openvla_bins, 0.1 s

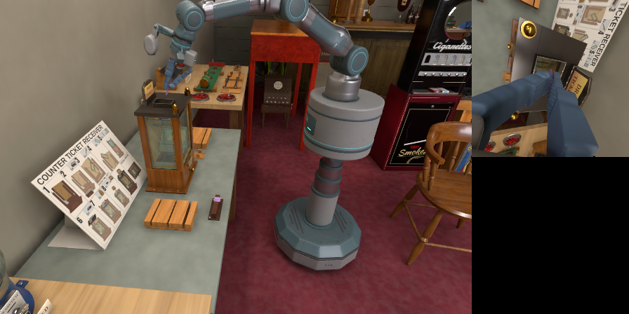R -244 -257 1020, -40 77 50, -92 -38 -15, 1. Base. Camera 743, 2 -85 -52

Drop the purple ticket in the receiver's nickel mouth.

127 130 129 128 128 128 1 128 128 128
